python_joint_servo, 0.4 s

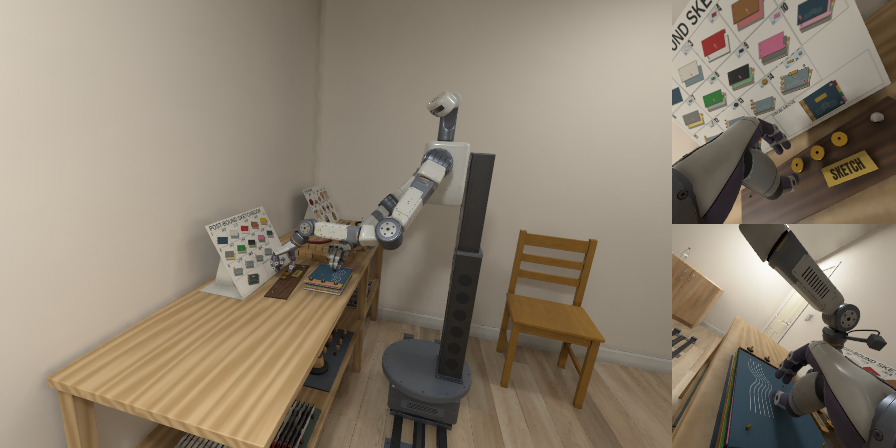R joints 41 -7 -90 54 2 13 41, 433 309 58, 13 65 -75, 15 74 66, 14, tips 15 32 124, 24 61 125, 7 61 125, -10 40 66, -21 39 59. L joints 23 35 -16 72 29 -53 14, 626 413 55, 0 1 -100, -99 -15 0, 37, tips 15 -20 124, 23 -72 125, 6 -72 125, -10 -41 66, -21 -39 59. Torso joints 799. Base. Camera 41 1584 590, 29 -93 -25, -95 -31 5
right.servo_j([0.722, -0.117, -1.570, 0.937, 0.027, 0.233, 0.719])
right.gripper.move(0.014)
right.move_thumb(0.015, 0.032, 0.124)
right.move_index(0.024, 0.061, 0.125)
right.move_middle(0.007, 0.061, 0.125)
right.move_ring(-0.010, 0.040, 0.066)
right.move_little(-0.021, 0.039, 0.059)
left.servo_j([0.407, 0.602, -0.280, 1.261, 0.504, -0.931, 0.239])
left.gripper.move(0.037)
left.move_thumb(0.015, -0.020, 0.124)
left.move_index(0.023, -0.072, 0.125)
left.move_middle(0.006, -0.072, 0.125)
left.move_ring(-0.010, -0.041, 0.066)
left.move_little(-0.021, -0.039, 0.059)
torso.move(0.799)
base.move(0.000, 0.000, 0.000)

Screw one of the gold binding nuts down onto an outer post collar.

right.servo_j([0.728, -0.116, -1.577, 0.943, 0.027, 0.222, 0.724])
right.move_index(0.024, 0.062, 0.125)
right.move_little(-0.021, 0.040, 0.059)
left.servo_j([0.403, 0.602, -0.278, 1.265, 0.502, -0.930, 0.243])
left.gripper.move(0.030)
left.move_thumb(0.015, -0.026, 0.124)
left.move_index(0.023, -0.069, 0.125)
left.move_middle(0.006, -0.069, 0.125)
left.move_ring(-0.010, -0.040, 0.064)
left.move_little(-0.021, -0.039, 0.058)
